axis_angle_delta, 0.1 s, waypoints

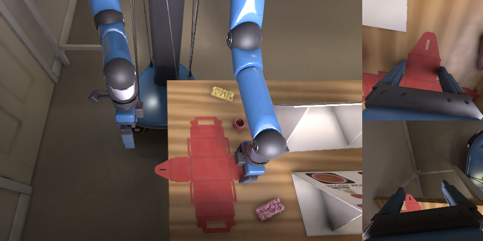R 539 -98 84, 27 1 -96, -96 -3 -27, 94. L 632 267 12, 0 0 -100, 100 3 0, 84. Base. Camera 819 20 746, -44 6 -90, 1 100 6

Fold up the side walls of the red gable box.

right position: 0.1 0.0 0.0; rotation: -0.40 0.92 0.03 0.1
left position: -1.2 -1.2 -0.2; rotation: 0.45 0.77 -0.45 0.5; gripper: 7.0
base: -0.1 0.0 0.0
